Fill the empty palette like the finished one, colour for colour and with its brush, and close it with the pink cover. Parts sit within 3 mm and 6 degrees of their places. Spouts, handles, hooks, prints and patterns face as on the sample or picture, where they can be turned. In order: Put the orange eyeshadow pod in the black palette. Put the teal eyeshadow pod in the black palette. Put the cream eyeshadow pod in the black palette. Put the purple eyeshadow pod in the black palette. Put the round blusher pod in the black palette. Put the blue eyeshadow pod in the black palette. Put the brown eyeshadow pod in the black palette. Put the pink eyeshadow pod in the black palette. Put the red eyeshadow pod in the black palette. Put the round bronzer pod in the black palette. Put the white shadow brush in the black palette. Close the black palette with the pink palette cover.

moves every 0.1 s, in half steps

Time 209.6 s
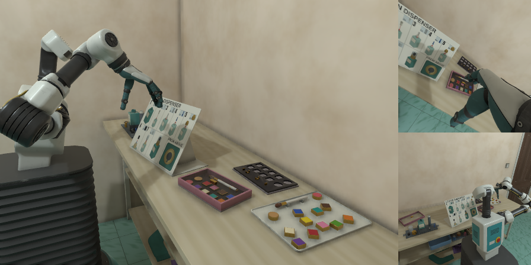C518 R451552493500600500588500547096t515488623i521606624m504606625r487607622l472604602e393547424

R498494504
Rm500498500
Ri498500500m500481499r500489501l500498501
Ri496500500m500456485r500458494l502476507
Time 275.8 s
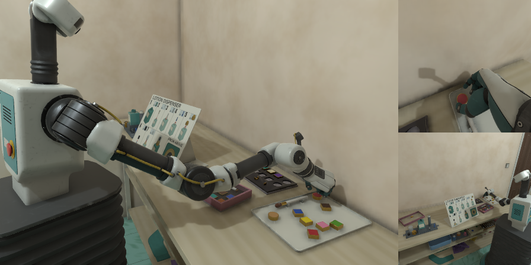C518 R604623484516584552596500471025t515519625i515575625m507543574r490540566l479539560e496594439

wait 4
R496508499
R496520498
R496528498
R496522499
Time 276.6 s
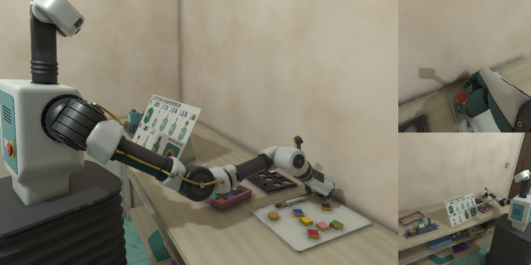C518 R604627484516584552596500471025t515519625i515575625m507543574r490540566l479539560e496594439

R496512499
hold
hold
Rt500506500i500495500
hold
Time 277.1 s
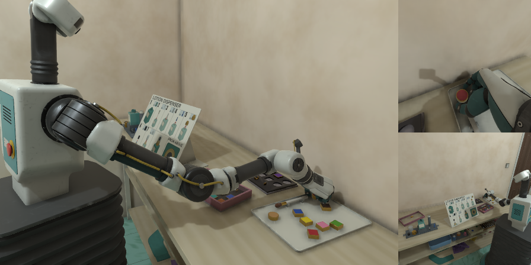C518 R604629484516584552596500471024t515520625i515574625m507543574r490540566l479539560e496595440

Ri500495500
Rt500505500i500495500
Rt500505500i500495500
Rt500503499i500497499
Rt500508498i501492498m500500498r500500498l500500498
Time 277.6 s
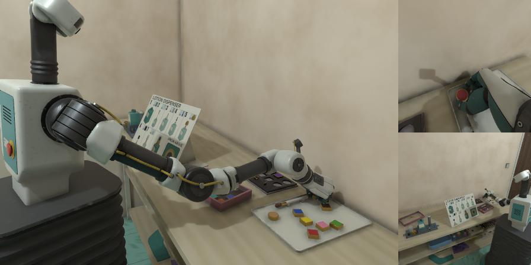C518 R604629484516584552596500471016t515525625i515569625m507543574r490540566l479539560e496595440

Rt501514496i502487496m500500497r500500497
Ri502486496l501500497
Rt502515496m500500497r500500497
Ri502486497m500500497r500500497l501501497
Rm500500497
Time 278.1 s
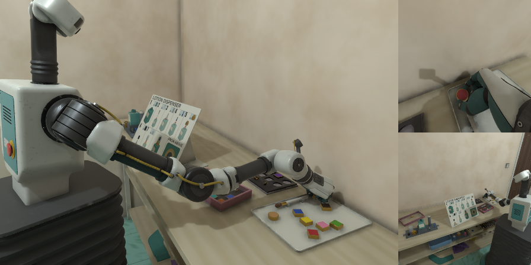C518 R604629484516584552596500471015t515526624i515568625m507543570r490540562l479539556e496595440

Rm500500497r500500497l500500498
Rt501513497i502485496m500500497r500500497l500500498
R496488501
R496476501m500500497r500501498l500501498
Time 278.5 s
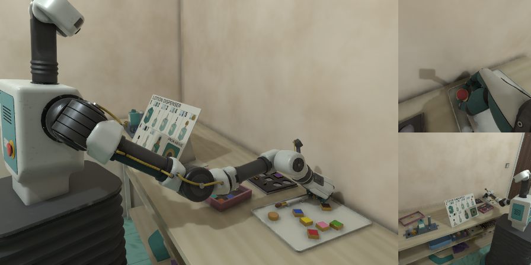C518 R604628484516584552596500471015t515526624i515569625m507543566r490540559l479540553e496595440

R489462511502500500500
R479452525501500504500
R462458547501500510500m500501499r499501499l500501499
R447470568500500514500
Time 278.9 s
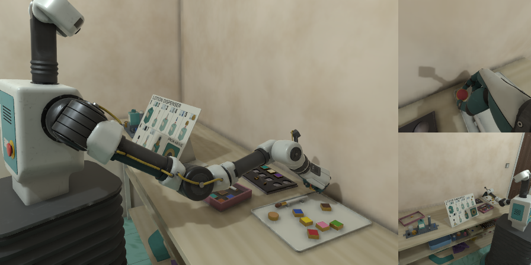C518 R602622487515584553596502471015t515526624i515568625m507544564r491541558l479541552e495594442

R437486579500500516500
R437494581500500516500m500501499r500501499
R444498571500502514500
R452506560500502512500
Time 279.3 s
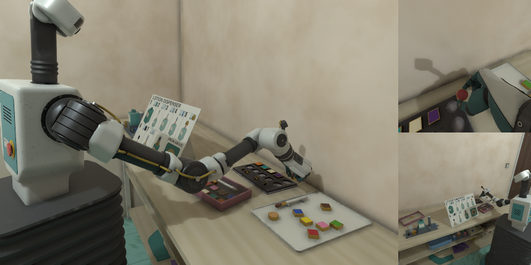C518 R588620504505585553594513470016t515526624i515568625m507545562r490542556l478541551e491594452

R464512542501500508500
R479518523501498506500
R491514509
hold
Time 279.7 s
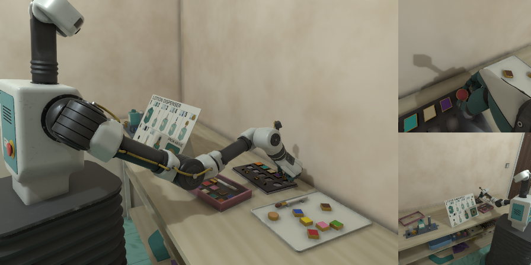C518 R584624510501585553594518470016t515526624i515568625m507545562r490542556l478541551e489594455

hold
R496496499
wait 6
R498498500500502500500
R500502498
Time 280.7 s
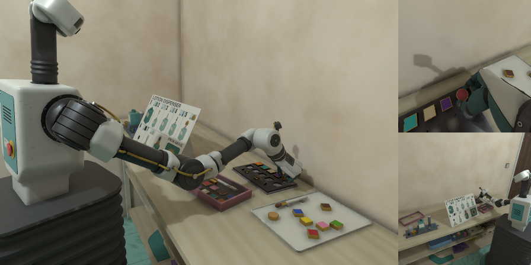C518 R584624510501585553594518470016t515526624i515568625m507545562r490542556l478541551e489594455

R500504500500502500500
R498506500
R498504500
R498504500
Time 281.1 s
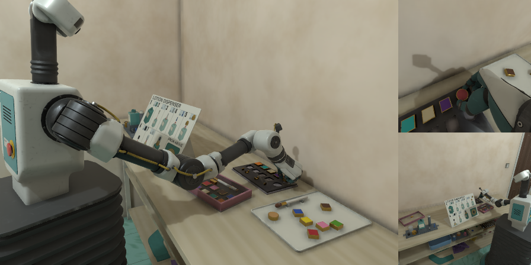C518 R584626510501585553593518469016t515526624i515568625m507545562r490542556l478541551e489594455

R500500498
R502500498
R502500498500500498500
R500500500499500494500
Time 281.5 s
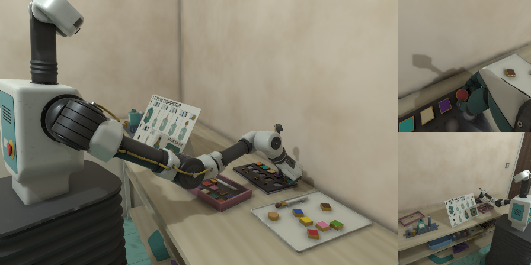C518 R585626510502584554593518469016t515525624i516568625m507545562r490542556l478541551e489594456

R496500499498500488500
R492502501498500482500t502511498i501490498r500501499
R490502501499500478500t500504499i500497499r500501500
R490502501499500478500t500499500i500501500r500499500
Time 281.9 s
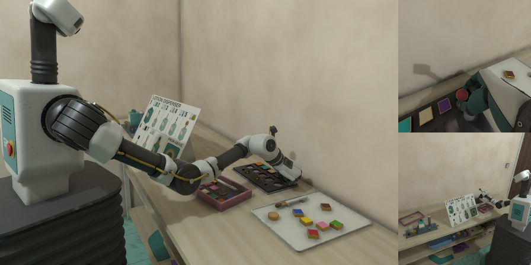C518 R585627510509585553595509469016t515525625i516568625m507545562r490543556l478541551e485599454

R492500501498500486500t500497500i500503500r500499500
R494500499t500496500i500504500
R496500501500500498500
hold
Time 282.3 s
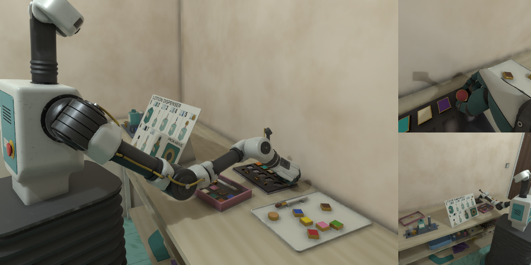C518 R584627510517584552595500469021t516523624i515572625m507545562r490542556l478541551e483602454

Rt499497500i500499500
Rt498497500i500499500
Rt498496500
hold
hold
Rt498497500
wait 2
R494484497t497497501
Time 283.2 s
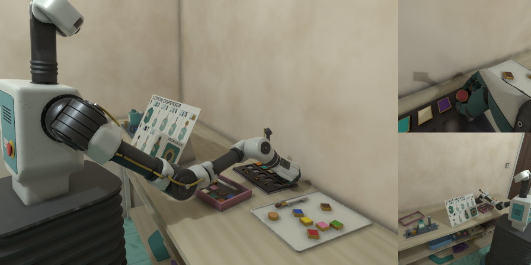C518 R584627510517584552595500469023t516520624i515571625m507545562r490542556l478541551e483602454

R493470489
R495458463500494500500t499499500m500499502r500500502l500499501
R495460433498488500500t501502500i500501500m500498507
R492468404498482500500i500502500m500498507r500499506l500498505
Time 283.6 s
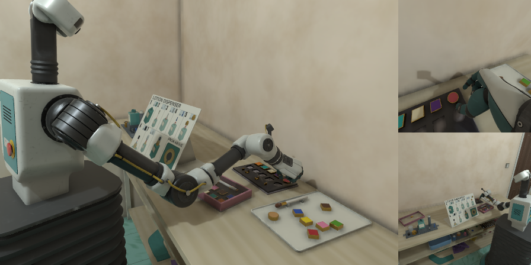C518 R584620501514584552597500474024t514519625i515572625m507543566r490542558l478540552e484604447

R490480390496480499500t502503500i500501500m499500510r500499508l501498508
R489486384496478499500t501507499i500495500m499500505r500499506l501499506
R487490383496478499500t501502500i500501501m500501504r500500504l501500504
R487494385498478500500i499501500
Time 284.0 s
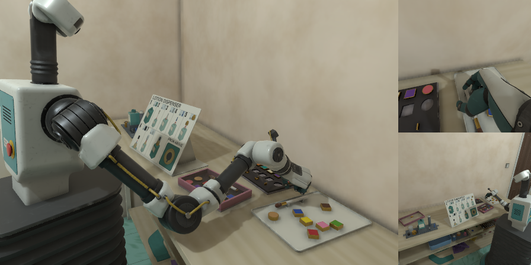C518 R581619478507585551599499489019t515523624i515572626m506543573r490540565l479539559e487608422

R488498390498478502500t500498500m500500501
R490502404498482502500
R492506424498486500500t500499500
R492514451498490500500
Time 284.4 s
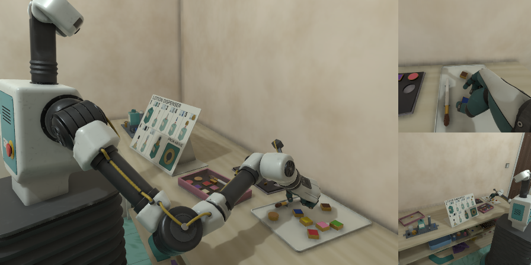C518 R580620459501586551600499500022t515521624i515573625m506543574r490541566l479539560e489601393

R495516473
R497510492
hold
R498498500
hold
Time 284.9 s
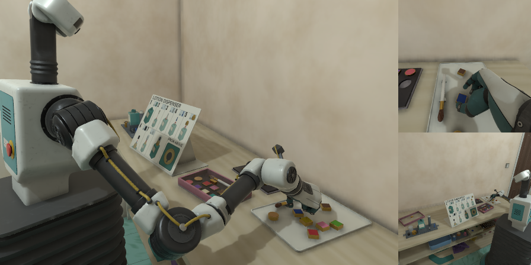C518 R580623457500586550600499502022t515521624i515573625m506543574r490541566l479539560e488600389

hold
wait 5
R496506501500498500500
R496518501
R498526502500498502500
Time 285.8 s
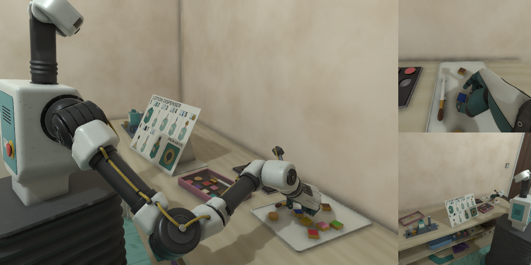C518 R579624457499586550600500502022t515521624i515573625m506543574r490541566l479539560e488600389

R498522500
R498510500
hold
hold
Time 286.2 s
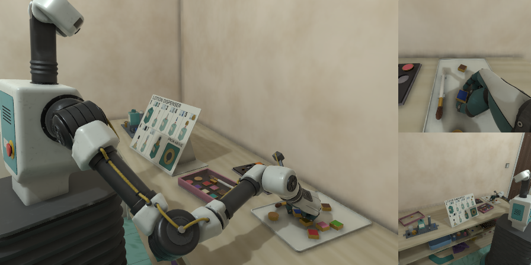C518 R580628457498586550600500503022t515521624i515573625m506543574r490541566l479539560e487602390

Rt500505500i500496500
hold
Rt500505500i500496500
Rt500505500i500496500
